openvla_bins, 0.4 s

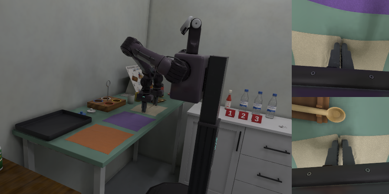R 75 57 1719, -8 96 25, 90 18 -40, 8. L -15 97 1534, -9 96 25, -90 -19 39, 2. Base. Camera 489, 8 -96 -25

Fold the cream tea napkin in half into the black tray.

129 113 125 128 128 128 14 129 112 125 128 128 128 0 128 128 128
